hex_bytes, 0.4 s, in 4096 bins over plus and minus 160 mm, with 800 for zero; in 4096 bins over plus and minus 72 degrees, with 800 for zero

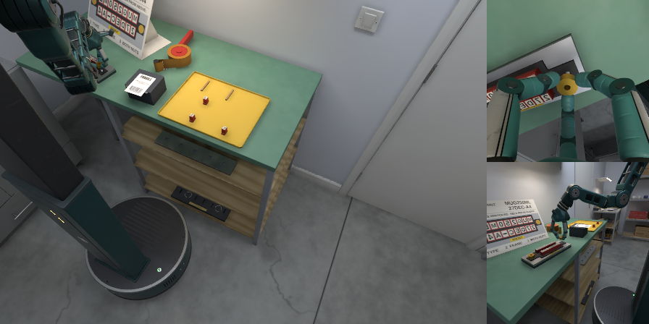R -579 872 1089, -1 100 0, 3 0 -100, 23, tips 0 -21 152, 17 10 151, -17 10 151. Base. Camera 1836, 4 82 56, 100 -5 0

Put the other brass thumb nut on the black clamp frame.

7FF80090D7FE80182AF3480084C7D97AB7C67CB85B7CC7C5800800800
